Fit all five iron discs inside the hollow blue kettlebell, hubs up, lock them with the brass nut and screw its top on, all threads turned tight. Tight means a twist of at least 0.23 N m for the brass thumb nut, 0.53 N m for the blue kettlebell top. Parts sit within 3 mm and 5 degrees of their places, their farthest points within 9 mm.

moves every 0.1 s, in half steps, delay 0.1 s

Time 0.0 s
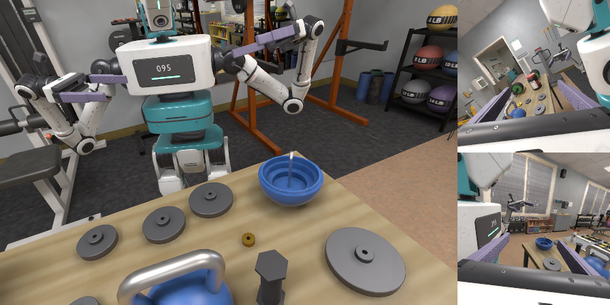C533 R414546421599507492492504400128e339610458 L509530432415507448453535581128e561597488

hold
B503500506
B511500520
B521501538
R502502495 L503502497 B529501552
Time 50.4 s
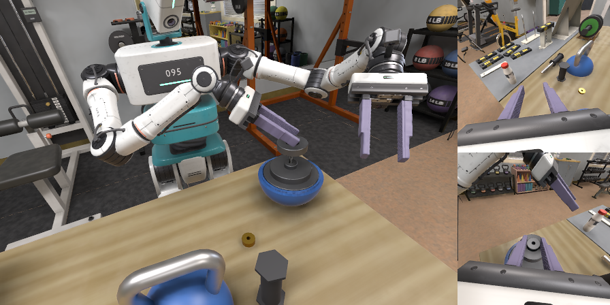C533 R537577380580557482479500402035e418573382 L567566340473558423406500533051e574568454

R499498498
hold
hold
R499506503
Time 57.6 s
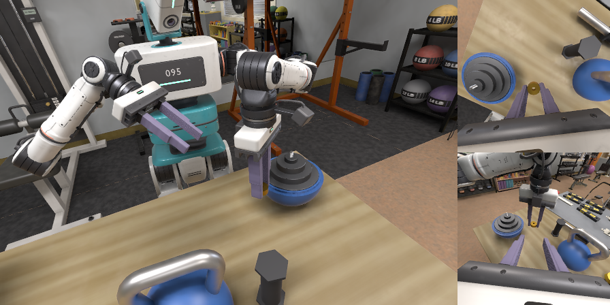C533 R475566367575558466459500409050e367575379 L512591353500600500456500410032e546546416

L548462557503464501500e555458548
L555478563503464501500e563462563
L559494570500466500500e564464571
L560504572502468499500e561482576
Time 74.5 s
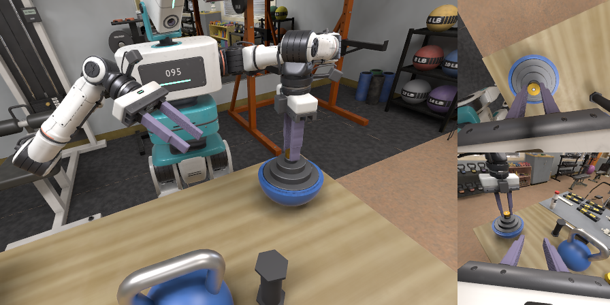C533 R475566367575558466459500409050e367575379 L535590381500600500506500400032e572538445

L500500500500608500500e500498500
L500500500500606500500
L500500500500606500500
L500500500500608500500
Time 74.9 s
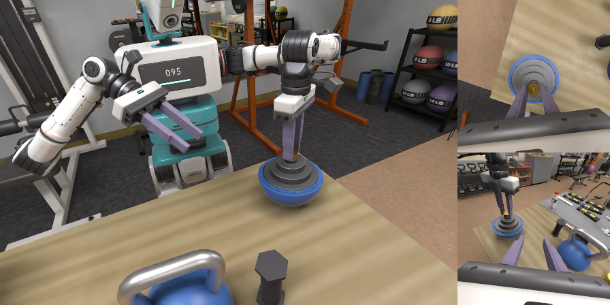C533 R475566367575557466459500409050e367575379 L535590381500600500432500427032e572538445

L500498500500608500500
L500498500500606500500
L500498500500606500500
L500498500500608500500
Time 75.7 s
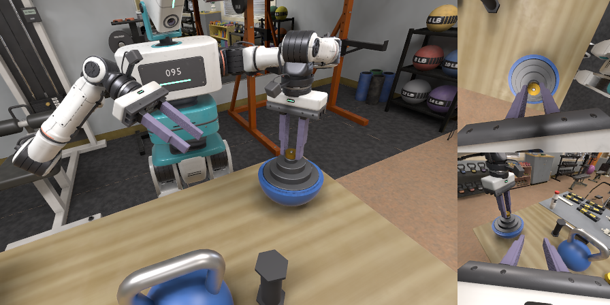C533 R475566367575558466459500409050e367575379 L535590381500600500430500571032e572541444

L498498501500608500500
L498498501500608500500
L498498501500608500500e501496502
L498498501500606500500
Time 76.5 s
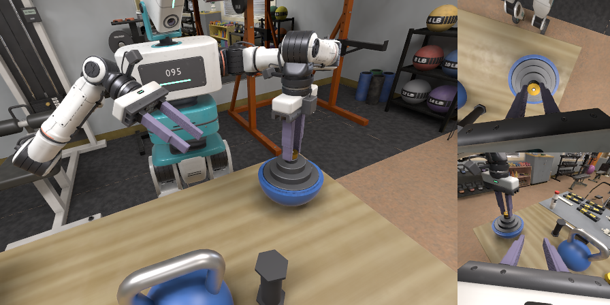C533 R475566367575558466459500409050e367575379 L535590381500600500574500567032e572542443

L498498501500606500500
L498498501500606500500
L498498501500600500510e501496502
L498498501500564500500
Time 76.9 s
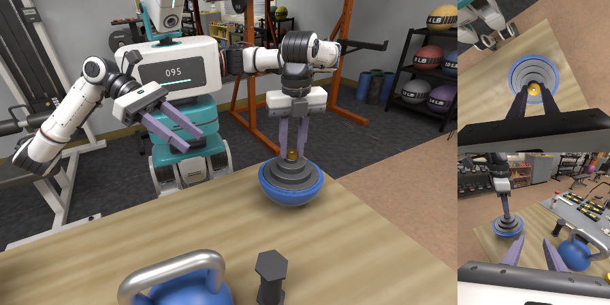C533 R475566367575558466459500409050e367575379 L535590381500600500600500493032e571544443

hold
hold
L501498502500492500500
L503500501500456500500
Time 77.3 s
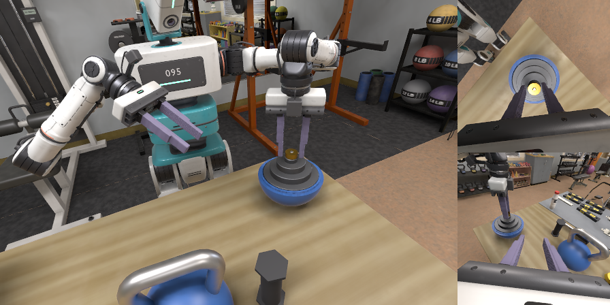C533 R475566367575557466459500409050e367575379 L535590381500600500597500475042e571543443

L502500499500416500500
L500500500500396500500
L500500500500394500500
L500502500500394500500
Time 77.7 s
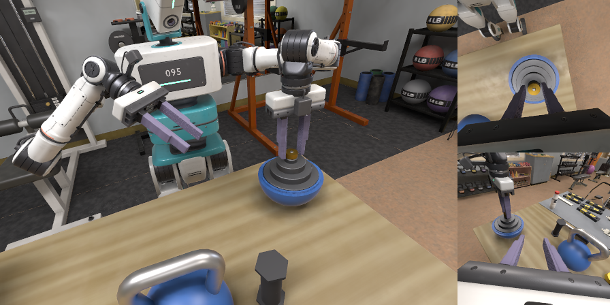C533 R475566367575557466459500409050e367575379 L535590381500600500593500536042e571543443

L500500500500394500500
L500500500500394500500
L500500500500394500500e501490504
L500500500500394500500
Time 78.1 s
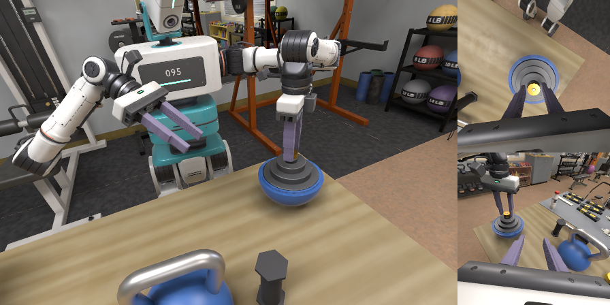C533 R475566367575558466459500409050e367575379 L535590381500600500539500592042e571543443

L500500500498394501500
L500500500498394501500
L500500500500394500500
L500500500500396500500
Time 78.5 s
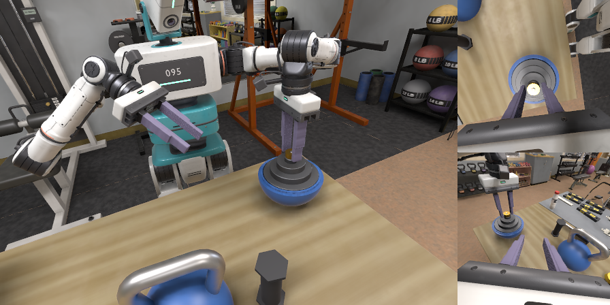C533 R475566367575558466459500409050e367575379 L535590381500600500461500592042e572541444

L500500500500396500500
L500500500500394500500e501494504
L500500500500394500500
L500498500500394500500
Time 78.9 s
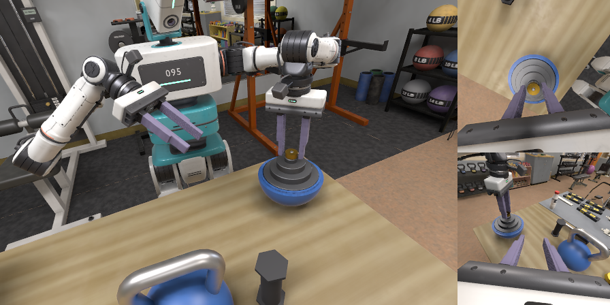C533 R475566367575558466459500409050e367575379 L535590381500600500407500537042e572541444

L500500500500394500500
L500500500500394500500
L500500500498394501500e502490506
L500500500500394500500
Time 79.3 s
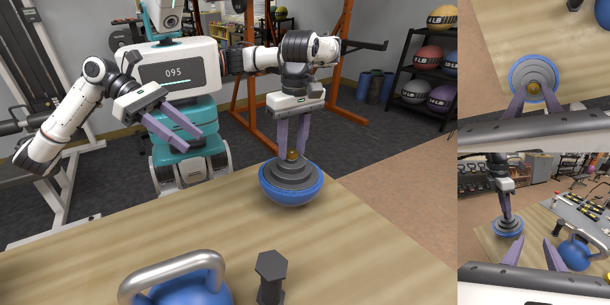C533 R475566367575558466459500409050e367575379 L535590381500600500409500459042e572540444

L500500500500394500500
L499500498500394500500
L500500500500394500500
L500500500500396500500
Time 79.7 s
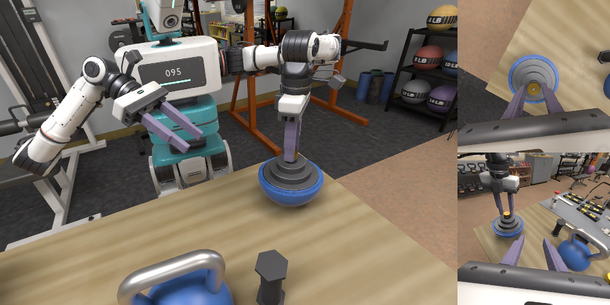C533 R475566367575557466459500409050e367575379 L535590381500600500466500406042e572539445

L500500500500402500500
L500500500500438500500
hold
hold
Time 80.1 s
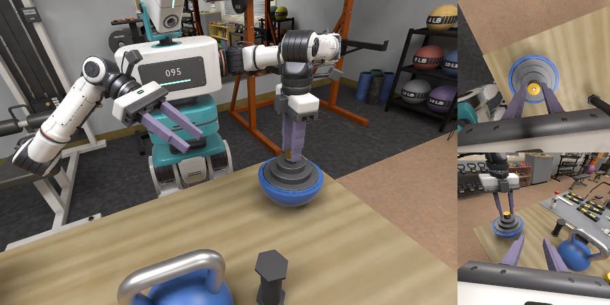C533 R475566367575558466459500409050e367575379 L535590381500600500522500402042e572538445

L500500500500500500487
hold
hold
hold
hold
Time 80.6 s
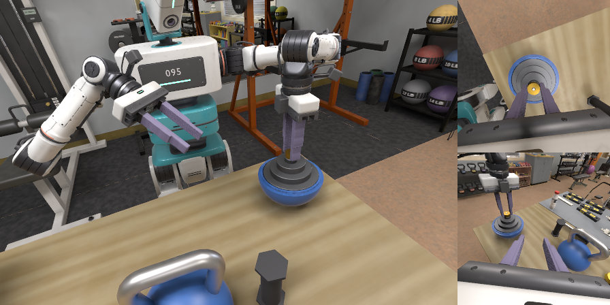C533 R475566367575558466459500409050e367575379 L535590381500600500522500403032e572538445

hold
L500500500500544500496e501496502
L500500500502588499500
L500500500502604499500
L500500500500604500500
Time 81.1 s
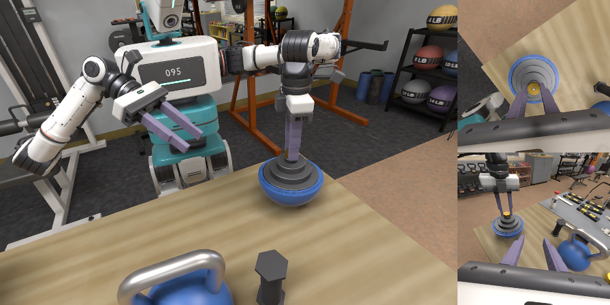C533 R475566367575557466459500409050e367575379 L535590381500600500490500400032e572538445

L500500500500604500500
L500500500500604500500
L500500500500606500500
L500500500500606500500e501498502
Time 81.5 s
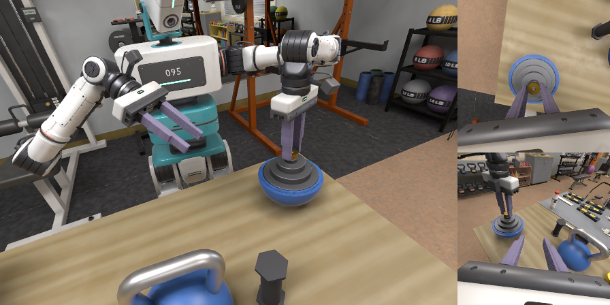C533 R475566367575558466459500409050e367575379 L535590381500600500423500437032e572539444

L500500500500604500500
L500500500500604500500
L500500500500606500500
L500500500500606500500
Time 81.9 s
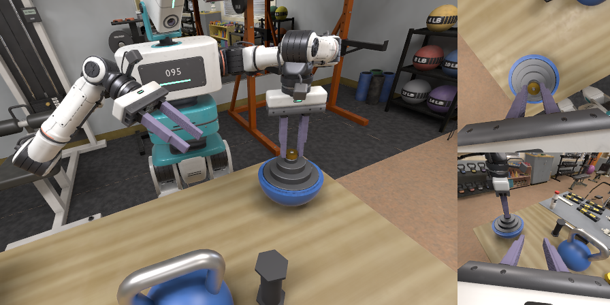C533 R475566367575558466459500409050e367575379 L535590381500600500401500511032e572540444

L497500499500604500500
L497500499500604500500
L498500501500606500500
L498500501500606500500e501498502
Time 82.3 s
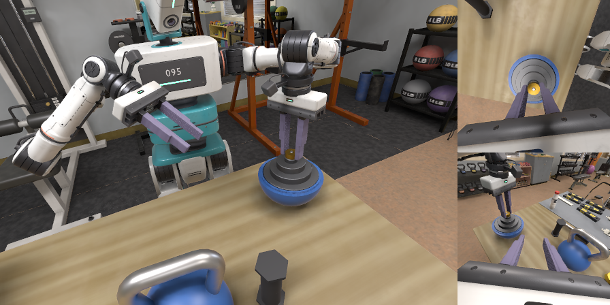C533 R475566367575558466459500409050e367575379 L535590381500600500438500578032e572541444

L498500501500604500500
L498498501500604500500
L498498501500606500500
L498498501500606500500
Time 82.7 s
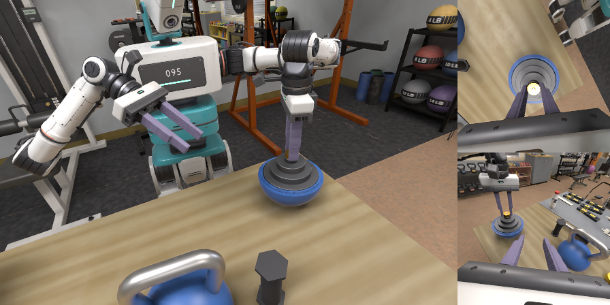C533 R475566367575558466459500409050e367575379 L535590381500600500512500599032e572542444

L500500500500606500500
L500500500500606500505
L500500500500606500500e500500500
L500500500500602500490
